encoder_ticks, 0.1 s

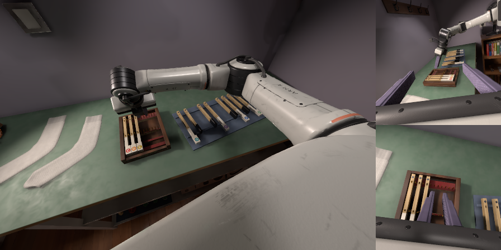R joints 83 16 -87 90 -126 86 80, 583 -33 103, 50 -4 -86, -9 -100 0, 21. L joints 5 51 26 92 -49 92 -71, 420 337 261, 30 -95 -12, -95 -28 -13, 128. Torso joints 332. Base. Head -27 50. Camera 138 -34 496, 57 -29 -77, -45 -89 0
2996,2225,1059,3071,611,3023,2961,21,2103,2634,2349,3094,1487,3095,1235,128,332,0,0,2048,1741,2617

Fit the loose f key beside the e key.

2990,2337,1063,3164,611,3012,2940,21,2102,2634,2349,3094,1487,3095,1235,128,332,0,0,2048,1742,2617
